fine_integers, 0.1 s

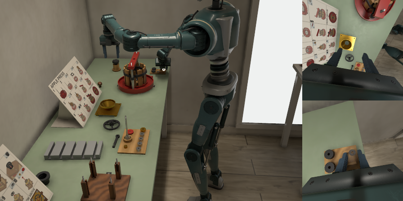R 484 -329 35, 22 -59 -78, -93 -36 1, 31. L 559 221 329, 0 1 -100, -94 -35 0, 62. Base. Camera -395 1560 973, 40 -76 -51, -89 -45 -4
48420,-32947,3520,21900,-14897,7568,3101,55942,22127,32879,-25722,17934,94,6196,0,0,0

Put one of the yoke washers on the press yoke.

48649,-33579,2521,21928,-14890,7571,3102,55937,22118,32893,-25722,17931,93,6196,6,1,2
